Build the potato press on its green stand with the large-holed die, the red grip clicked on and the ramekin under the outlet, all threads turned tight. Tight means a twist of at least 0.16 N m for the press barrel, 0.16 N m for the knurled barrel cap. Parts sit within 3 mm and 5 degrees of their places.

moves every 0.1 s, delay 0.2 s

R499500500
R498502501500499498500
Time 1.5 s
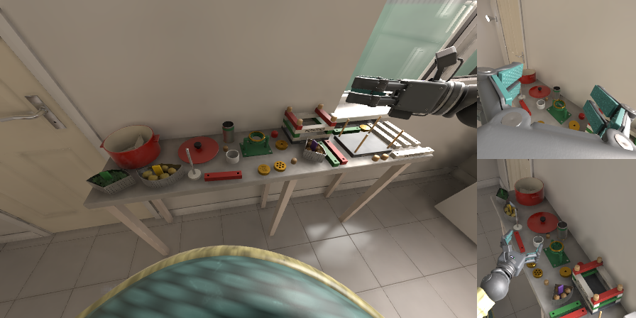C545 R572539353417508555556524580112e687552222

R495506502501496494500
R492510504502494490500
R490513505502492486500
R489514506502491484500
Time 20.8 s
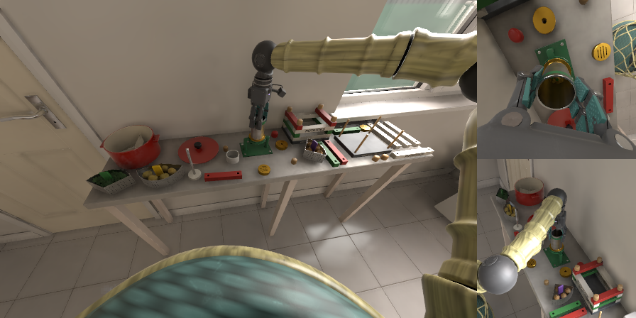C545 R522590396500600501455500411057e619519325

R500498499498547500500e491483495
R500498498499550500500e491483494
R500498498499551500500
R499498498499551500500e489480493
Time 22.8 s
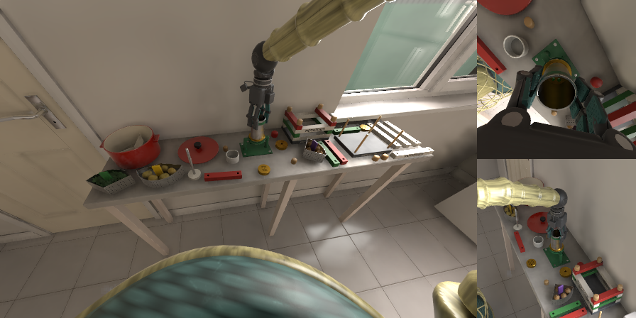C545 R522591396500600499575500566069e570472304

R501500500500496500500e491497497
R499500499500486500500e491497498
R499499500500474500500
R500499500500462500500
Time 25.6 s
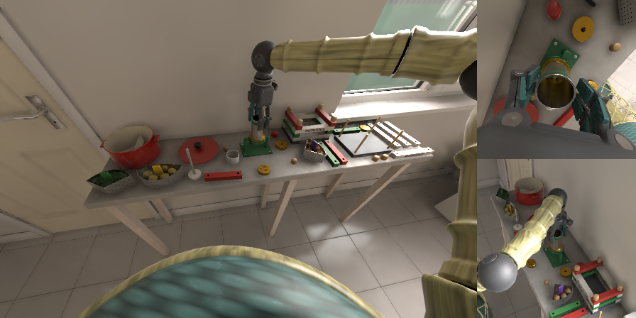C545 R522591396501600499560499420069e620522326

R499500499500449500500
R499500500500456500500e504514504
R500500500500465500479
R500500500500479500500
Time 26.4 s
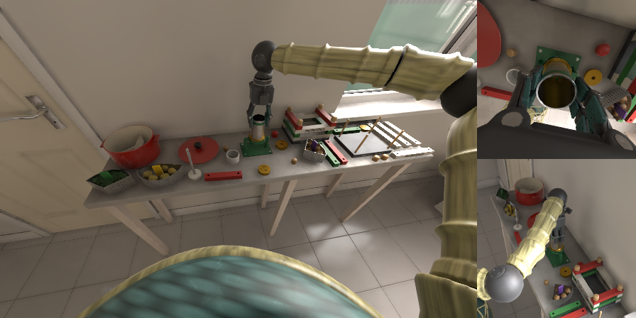C545 R522591396500600499599500511056e622530329

R501500499500516500500e501499499
R501500499500532500500
R501500499500543500500e497487496
R501500499500549500500e496486496
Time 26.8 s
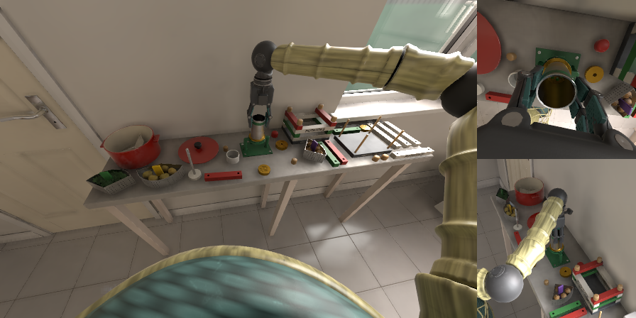C545 R521591396500600500599500488056e622528328

R501500499500552500500
R501500499500554499500e494482494
R501500499500554499500
R501500499499553499500e493481494
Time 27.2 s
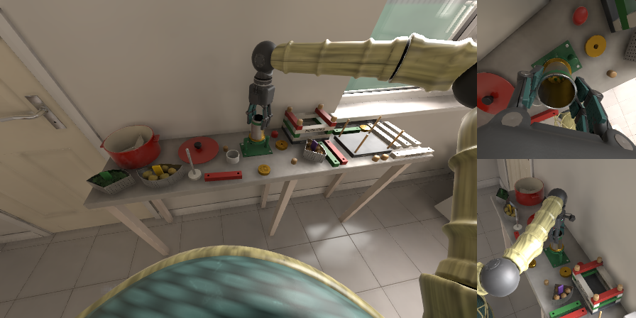C545 R522591396500600500564500423056e620521326

R501500499499553499500
R501500499499553499500e491480494
R501500498499554499500
R500500498499554499500e488480493
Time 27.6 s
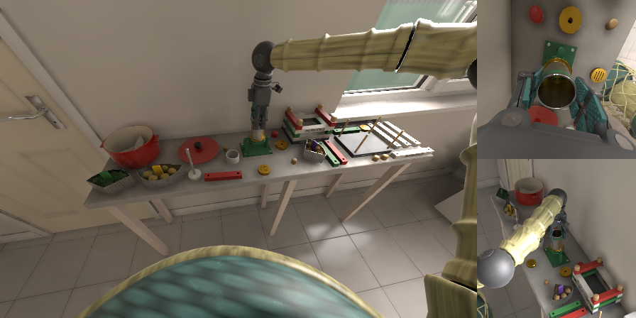C545 R522591397500600500490500401056e617513324

R500500498499553499500
R500500498499553500500e486479493
R500500498499554500500
R499500498499554500500e483477492
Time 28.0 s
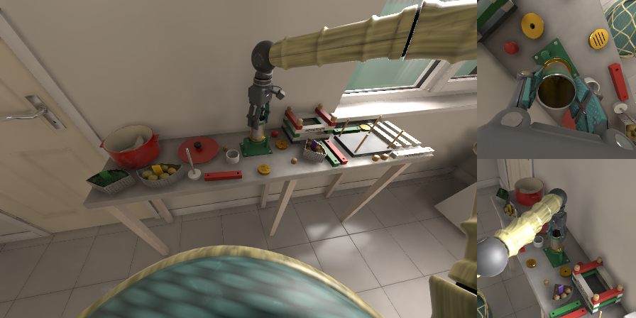C545 R522591397500600501422500438056e611504320

R499500497499553500500
R499500497499553500500e480478491
R498500497498553500500
R498500497498553500500e475477491
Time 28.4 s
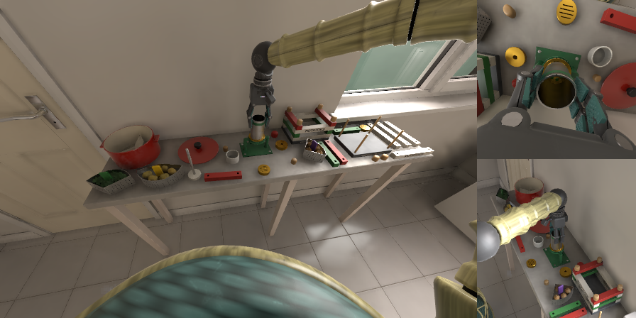C545 R522591397500600501401500513056e604494316

R497500497499554500500e474477490
R497500497499554499500
R497500497499553499500e468478489
R496500497499553499500
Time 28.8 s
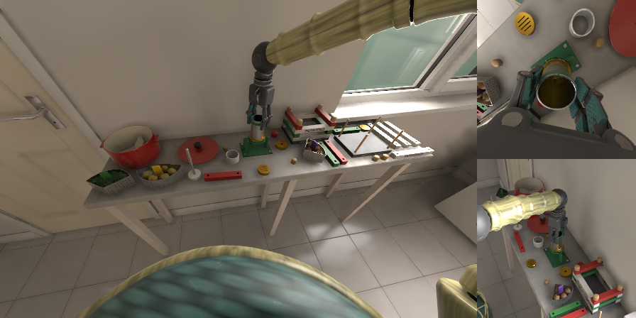C545 R522591397500600500441499580056e592484311

R496500497498553500500e464480490
R496500497498553500500e464483490
R496500497498554500500e461484490
R496500497498552500500e460486490
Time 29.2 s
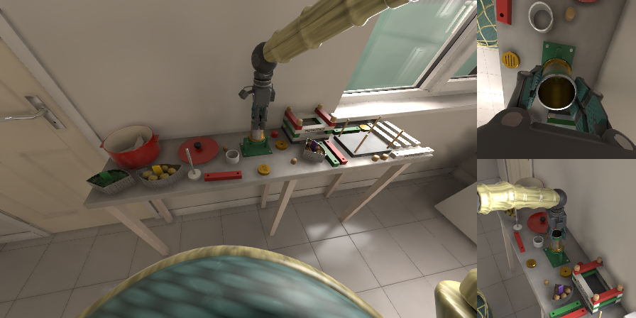C545 R522591397500600501516499599056e578475306

R495500497498544500500e455487489
R495500497499534500512e455490490
R495500497499521500500e472495494
Re489499498
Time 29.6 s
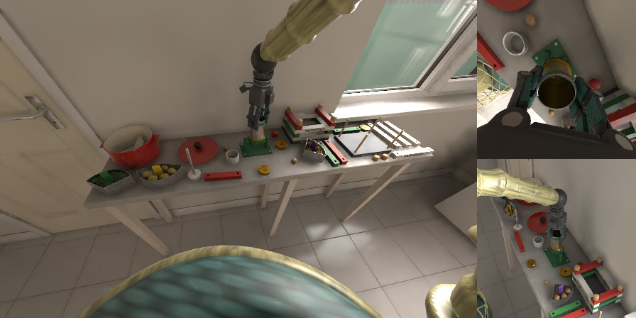C545 R522591396500600500573500569061e560470301

hold
R500499500500501500500
R499499500
hold
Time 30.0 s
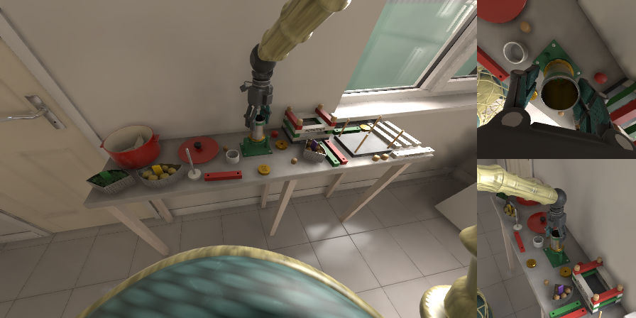C545 R522591396500600500577500563069e557469301

R500500500500498500500
R500500500500485500500
R500500500500470501500
R500500500500459501500e536509509
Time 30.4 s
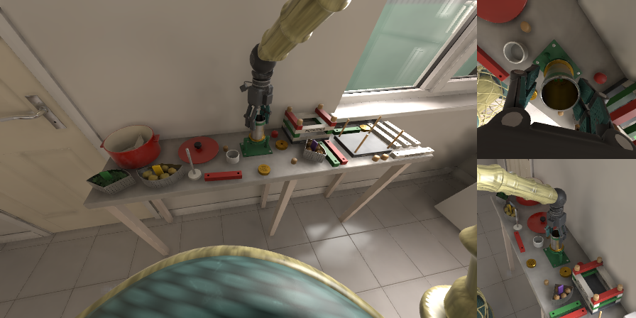C545 R522591396501600500571500570069e559469301

R501500500500452500500
R501499500500448500500e541514512
R500500500500448501500
R501500500500448501500e539519512
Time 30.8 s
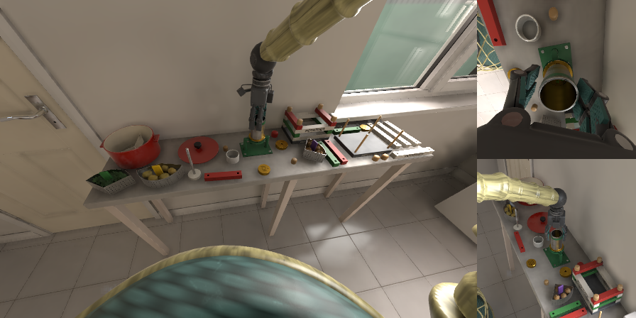C545 R522591396501600499508500600069e575474306

R501500500501448500500
R500500500501449500500e533521512
R500500500500448500500
R501500501500448501500e530524512
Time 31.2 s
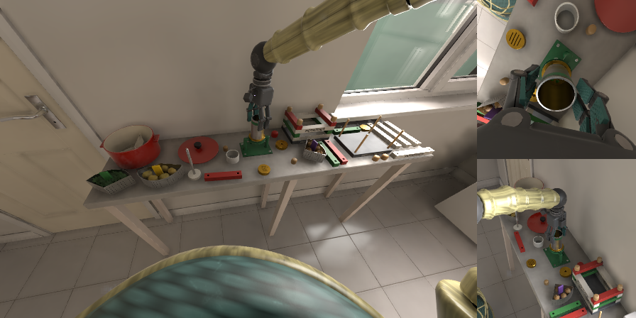C545 R522591396501600500435500576069e591483311

R501500500500448501500
R500500500500448500500e524524511
R499500500500448500500
R500501500500449500500e520524510
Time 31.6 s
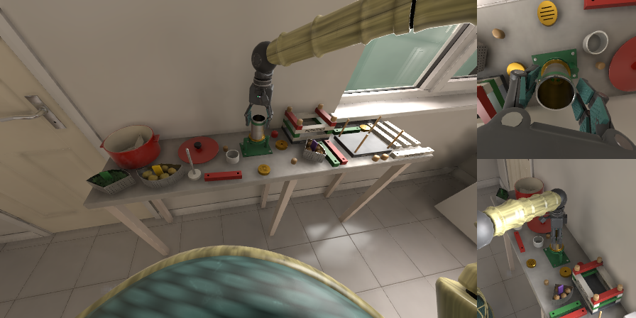C544 R522591396500600500400500505069e602493316

R500500500500448500500
R501500500500448500500e518524509
R500500500500448500500
R500501500500448500500e514522508
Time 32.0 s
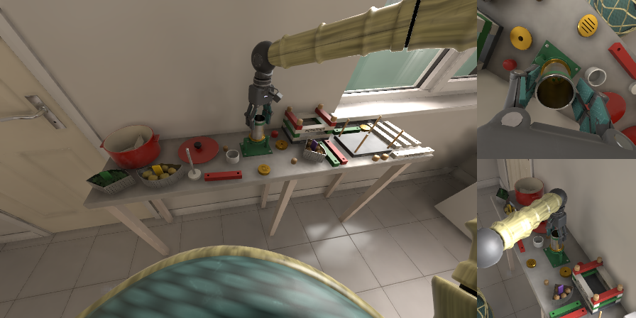C545 R522591396500600499426500433069e610503320

R500500500500448500500
R500500500500448501500e512521507
R500500500500448501500e512522507
R500501500500448500500
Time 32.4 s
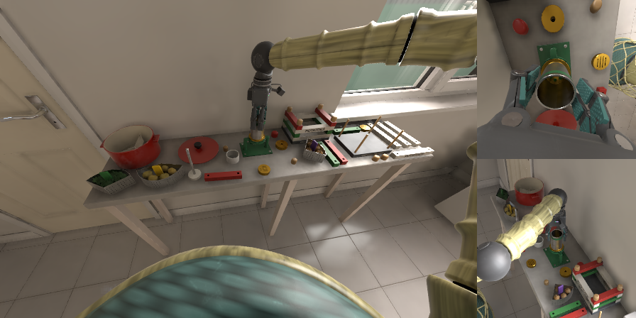C545 R522591396500600499496499400069e616512323

R500501500500448500500e508519506
R500500499500448500500
R501500500500448500500e508519505
R500500500500448500500
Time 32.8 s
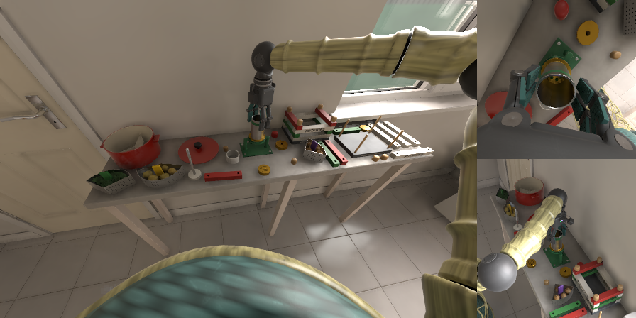C545 R522591396500600499569499428069e620521326

R499500500500450501500e505517505
R499500500500457501500
R500500500500466500479e503511503
R500500499500481500500
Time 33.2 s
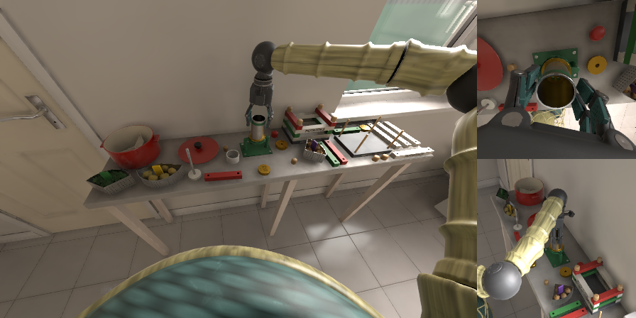C545 R522591396500600499600500493069e622528328

R500500500500494500500
R501500500500501500500
R501500500500506500500
R501500500500516500500
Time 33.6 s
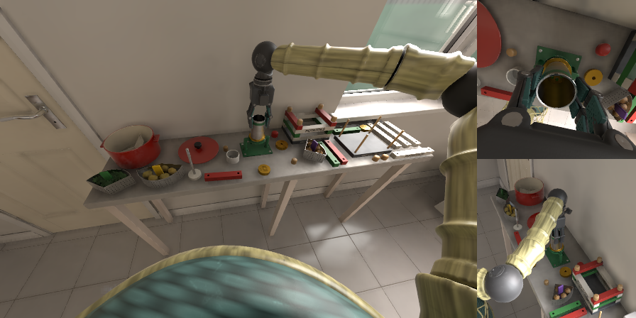C545 R522591396500600499599500510057e622529329

R500500500500527499500e498493498
R500500500500539499500
R501500500500547499500e496486496
R501500500500550499500
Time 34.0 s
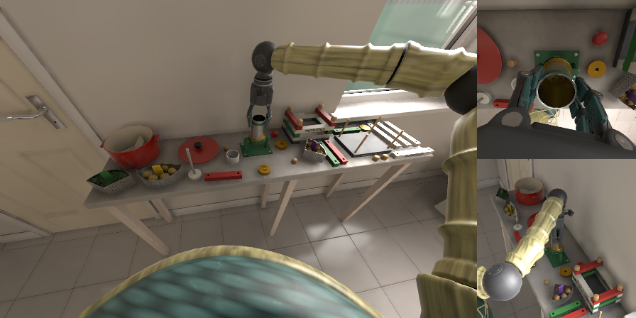C545 R521591396500600499596500472057e621526328

R501500500500550499500e494483495
R501500499500550499500
R501500499499550499500e492481494
R501500499499551499500
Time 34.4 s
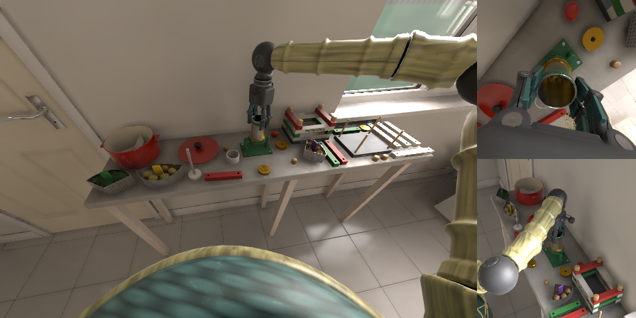C545 R521591396500600500551500414057e619519325

R501500499499551499500e490481494
R500500499499550499500
R500500498499550499500e489480494
R500500498499550499500
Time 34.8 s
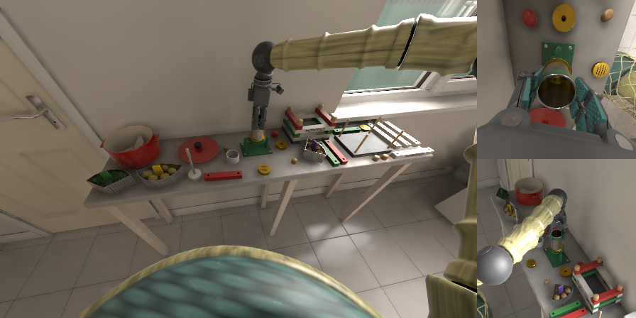C545 R521591396500600500478500403057e615510322

R500500498499550500500e487479493
R500500498499550500500e486481493
R499500498499550500500
R499500498499545500500e484481493
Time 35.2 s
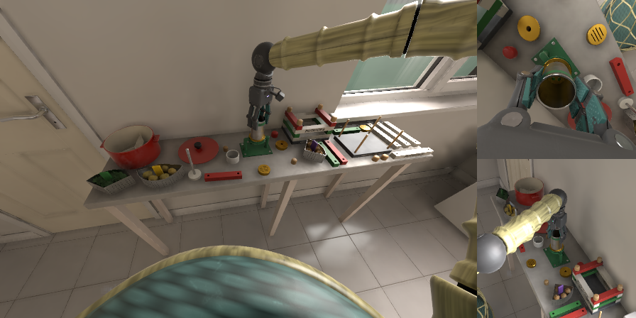C545 R522591397500600501417500445057e610502319

R499500497499538500500
R499500497499531500500
R499500497499525500500e490490497
R498500497499518500500
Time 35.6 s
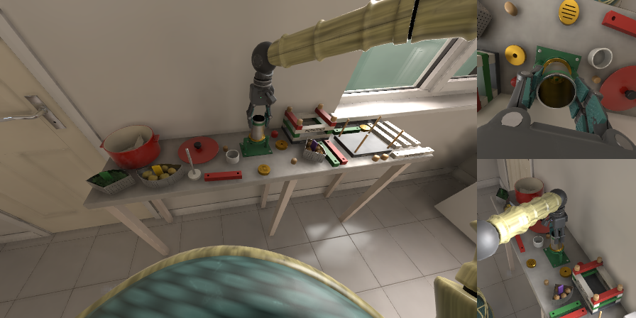C545 R522591397500600501400500500057e603494316

R498500498499512500500
R498500497499506500500
hold
hold
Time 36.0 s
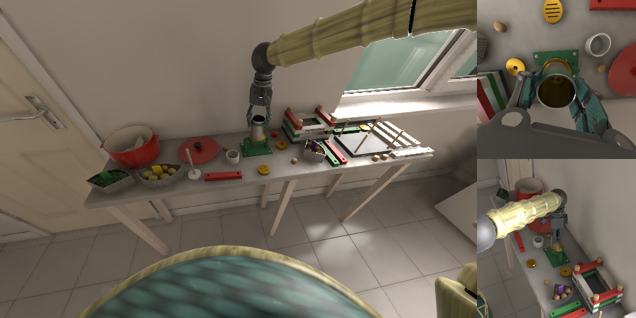C545 R522591397500600501402500519056e601492315

R498500497499507500500
R498500497499514500500
R498500497499516500500e493495498
R498500497499517500500
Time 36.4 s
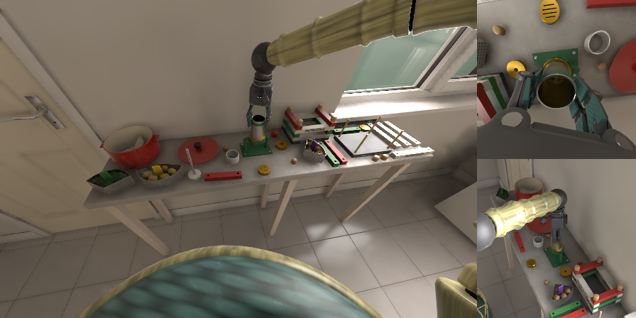C545 R522591397500600501404500529056e600490314

R498500497499517500500
R497500497499516500500
R497500497499510500500
hold
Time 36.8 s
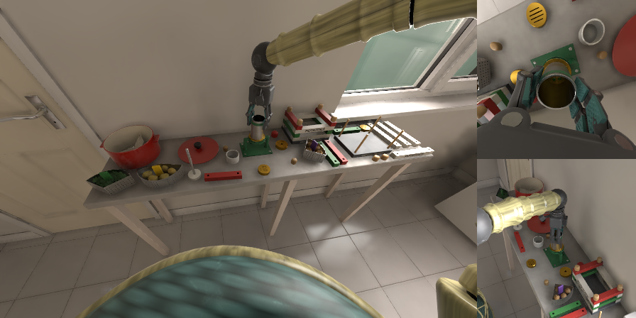C545 R522591397500600501414500550057e597487313

hold
R499499499500500500500
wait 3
R500500500
hold
hold
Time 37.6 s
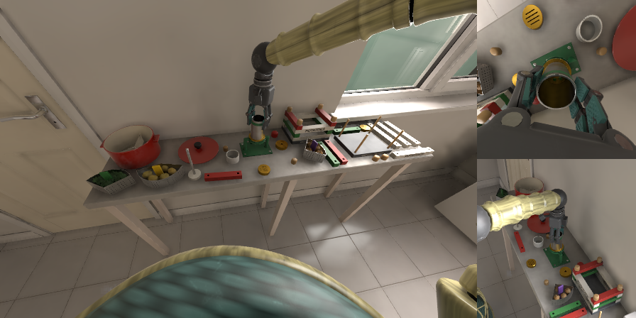C545 R522591397500600501415500552056e596487313

hold
R499500499500500500515
hold
R498500498499500500500
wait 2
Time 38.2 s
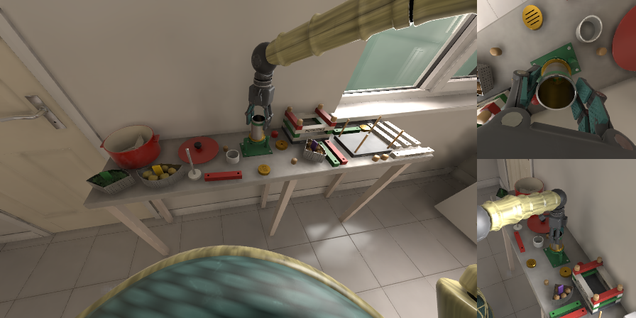C545 R522591396500600501415500552072e596487313

hold
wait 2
R499487500500498500500
R498475499502496500500
R489473492504491500500e503489488
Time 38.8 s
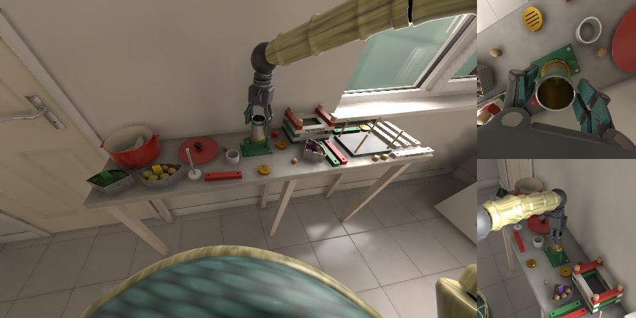C545 R522591396500600500415500552072e596486312

R478478485506486500500e502490488
R471485481507483501500
R466489478507482501500
R465492476507483500500
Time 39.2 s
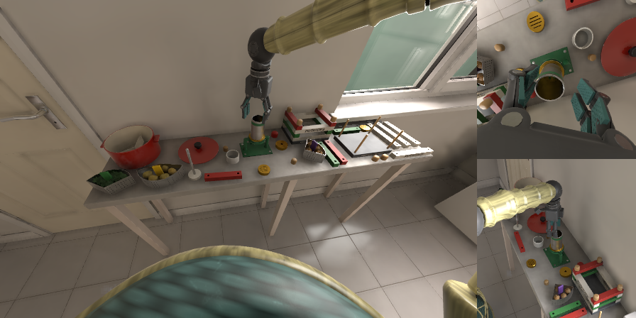C545 R515580392499600507407497537072e596481307

R464495476508483500474e493491493
R464496476507483501500
R466497477507482501500
R465497477507482501500
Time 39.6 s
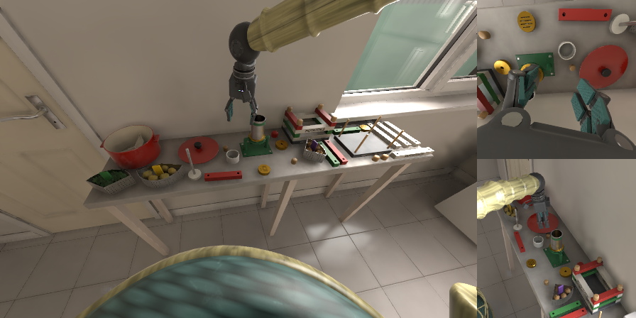C545 R500578381496598517401494511067e593477304

R464498476507483501500e491495497
R464500475507483501500e491496498
R465500476507483501500e489496498
R464500476507482501500e488496499
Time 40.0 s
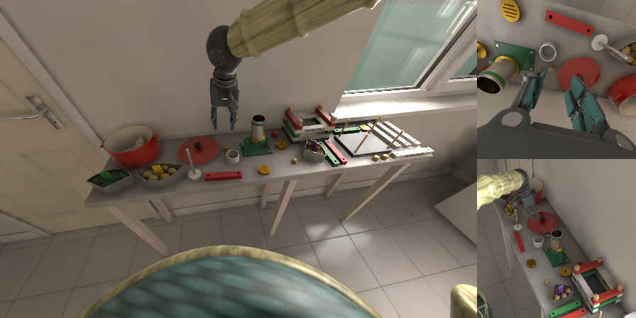C545 R485577371489596526402493483046e588474302

R465502476507482501500e486496500
R467504478507483501500e486496500
R469505479507485501500e485498501
R473506482505487501500e486499502
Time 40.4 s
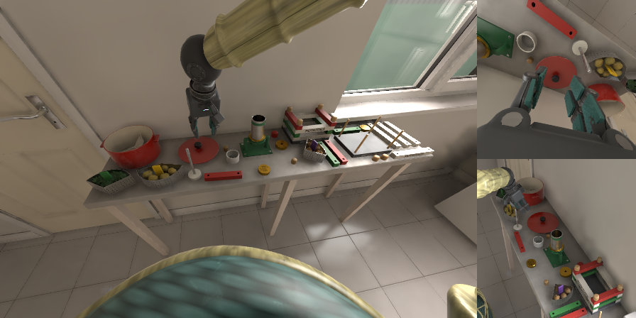C545 R470578360480593532410496457046e582472301

R479507486504489501500e488499502
R487508491503492500500e492500503
R493508495502495500500
R497505498501497501500
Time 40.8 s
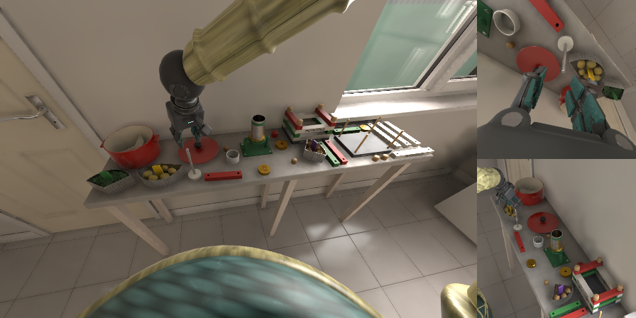C545 R459581352473590535420499440046e576471301

hold
hold
hold
R500510501500500500494
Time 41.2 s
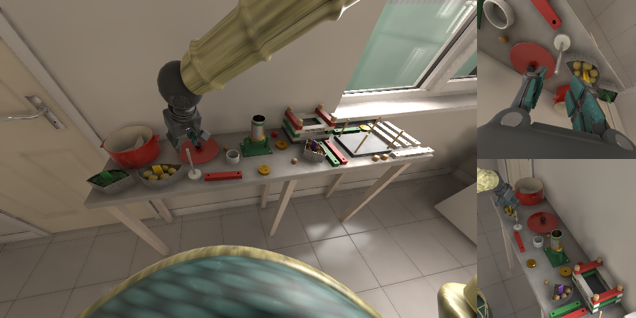C545 R458582352472589535422500437046e575471302

R500520503
R499526504e486504507
R498527503e485505508
R498524502e485504507
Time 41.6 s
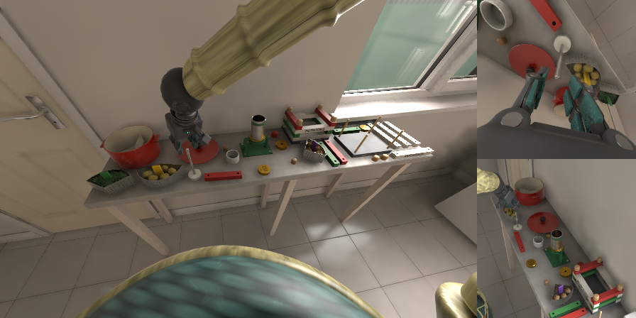C545 R458588352472589535422500437040e572472304

R498520502e486502505
R499514502e489501503
R499510501e492501502
Re496501501
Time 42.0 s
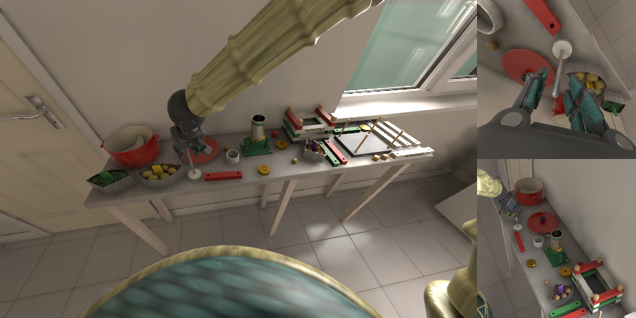C545 R457598354471589535422500437040e566474306

hold
R500499500
R500500500500500500460
hold
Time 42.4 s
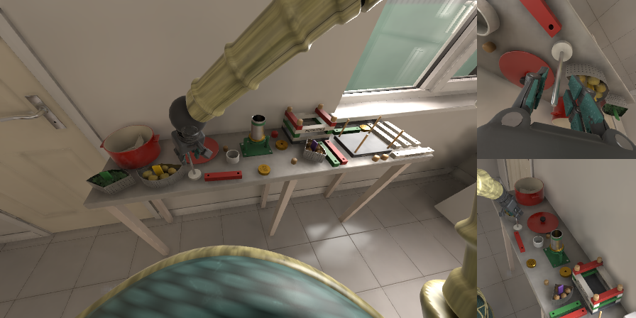C545 R457600354472589535422500437040e565474306

hold
hold
hold
hold
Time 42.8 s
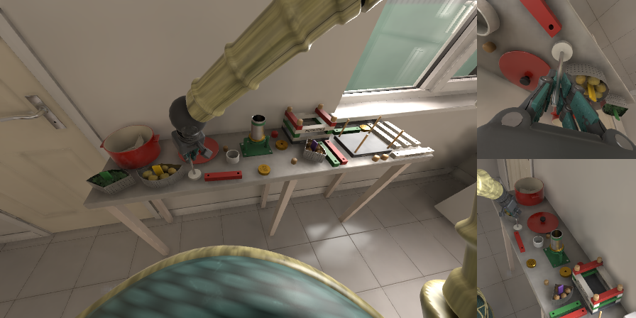C545 R457600354472589535422500437009e565474306

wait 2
R501486501500501500500
R504472503e519497494
R514462508500502500500e532498493
R523459513500503500500e539500492
